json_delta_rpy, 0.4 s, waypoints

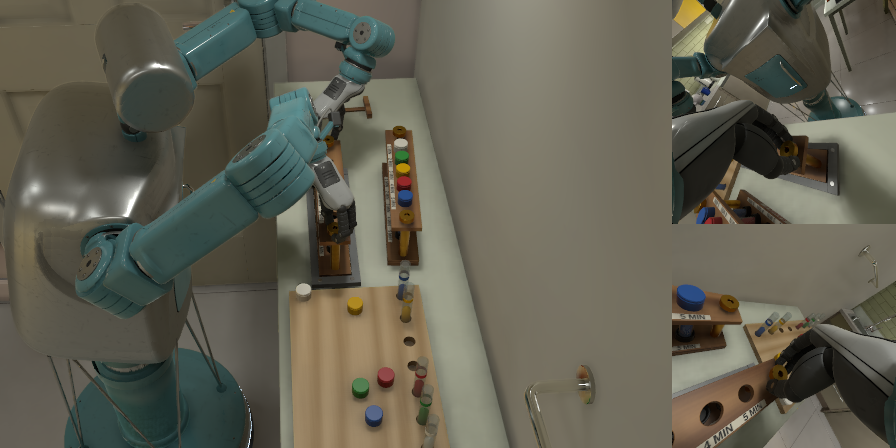R 444 -58 125, -1 -1 -100, 49 -87 0, 22, tips 17 28 124, 22 65 125, 4 64 125. L 449 191 125, 0 0 -100, 77 63 0, 22, tips 15 -29 124, 22 -66 125, 4 -66 125. Base. Camera 367 -965 1066, 6 70 -72, 100 -8 0

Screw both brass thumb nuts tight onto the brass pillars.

{"right": {"position": {"x": -0.7, "y": 0.4, "z": -0.3}, "rotation": {"roll": 0.8, "pitch": -0.4, "yaw": 49.6}, "grip": 0.30, "thumb": {"thumb_x": -0.5, "thumb_y": -2.6, "thumb_z": 0.0}, "index": {"index_x": -0.1, "index_y": 3.9, "index_z": 0.1}, "middle": {"middle_x": 0.0, "middle_y": 3.5, "middle_z": -0.2}}, "left": {"position": {"x": -0.2, "y": -0.7, "z": 0.1}, "rotation": {"roll": 0.1, "pitch": -0.1, "yaw": 49.6}, "grip": 0.30, "thumb": {"thumb_x": 0.4, "thumb_y": 2.9, "thumb_z": 0.0}, "index": {"index_x": -0.2, "index_y": -2.7, "index_z": 0.1}, "middle": {"middle_x": 0.0, "middle_y": -3.2, "middle_z": 0.1}}, "base": {"forward": 0.0, "left": 0.1, "turn_left": 0.0}}
